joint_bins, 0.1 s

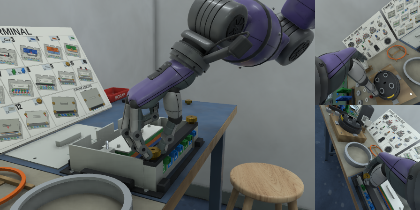R joints 41 27 -69 119 13 -72 39, 334 36 69, 0 0 -100, 79 61 0, 12, tips 11 33 123, 25 58 124, 7 62 125, -10 43 56. L joints 64 91 -57 125 62 -55 43, 411 353 255, 0 0 -100, -100 0 0, 96, tips 15 12 123, 21 -106 124, 4 -106 125, -13 -107 122. Torso joints 510. Base. Camera 156 400 245, 41 -88 -25, -91 -42 -1

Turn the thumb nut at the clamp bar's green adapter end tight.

125 126 129 128 122 123 134 0 128 128 128 128 128 128 128 128 128 128 128 128 128 128 128 128 128 128 128 255 128 128 128 128 128 128 128 128 128 128 128 128 128 128 128 128
